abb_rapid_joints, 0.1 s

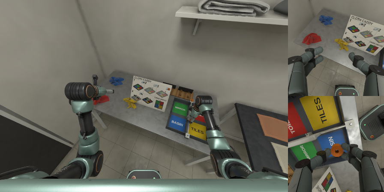R joints 16 20 84 19 -100 -145, 499 -367 1001, 1 0 -100, -80 60 -1, 21, tips 0 -19 145, 12 20 147, -12 18 147. L joints 16 0 132 0 -104 90, 544 238 1272, 69 0 -72, 0 -100 0, 59, tips 0 39 146, 12 -38 147, -12 -38 147. Torso joints 941. Base. Head 0 49. Camera 130 -1 1700, 66 0 -75, 0 -100 0
T_ROB_R: MoveAbsJ [15.9,19.6,84.0,19.1,-99.9,-145.3], vmax, fine, tool0;
T_ROB_R: g_MoveTo 21.0;
T_ROB_R: Set_thumb [0.0,-19.2,145.4];
T_ROB_R: Set_index [11.5,19.6,146.6];
T_ROB_R: Set_middle [-11.5,18.2,146.6];
T_ROB_L: MoveAbsJ [15.9,0.4,132.0,0.4,-103.9,90.2], vmax, fine, tool0;
T_ROB_L: g_MoveTo 59.4;
T_ROB_L: Set_thumb [0.0,38.7,145.8];
T_ROB_L: Set_index [11.5,-37.9,146.7];
T_ROB_L: Set_middle [-11.5,-37.9,146.7];
Set_torso [940.8];
Set_base [0.0,0.0,0.0];
Set_head [0.0,48.6];

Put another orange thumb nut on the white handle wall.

T_ROB_R: MoveAbsJ [15.9,19.7,84.1,19.1,-99.9,-145.3], vmax, fine, tool0;
T_ROB_R: g_MoveTo 5.6;
T_ROB_R: Set_thumb [0.0,-14.8,144.1];
T_ROB_R: Set_index [11.5,14.9,145.2];
T_ROB_R: Set_middle [-11.5,15.3,145.6];
T_ROB_L: MoveAbsJ [15.9,0.4,132.1,0.4,-104.0,90.2], vmax, fine, tool0;
T_ROB_L: g_MoveTo 60.1;
T_ROB_L: Set_thumb [0.0,38.2,145.8];
T_ROB_L: Set_index [11.5,-38.2,146.7];
T_ROB_L: Set_middle [-11.5,-38.2,146.7];
Set_base [0.1,0.0,0.0];
